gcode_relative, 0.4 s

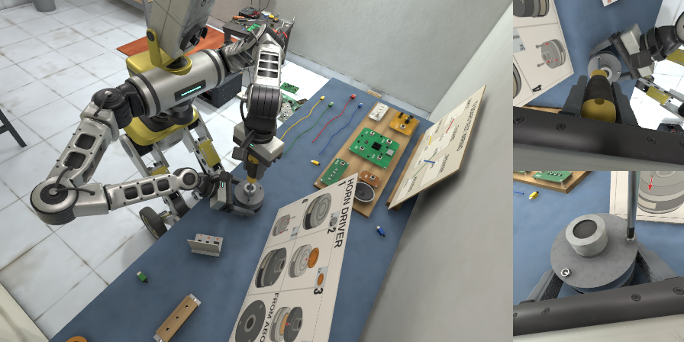R 439 -52 805, 56 66 -50, 76 -65 -1, 92. L 466 -80 993, -1 0 -100, -100 -4 1, 33. Base. Camera 749 -440 1538, -39 51 -77, 71 69 10

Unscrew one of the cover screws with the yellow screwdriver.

T1 G91 G1 X0.0 Y0.0 Z0.0 A0.0 B0.0 C0.0 S88.2
T2 G91 G1 X0.0 Y-0.4 Z3.9 A-0.2 B-0.2 C-14.8 S17.6
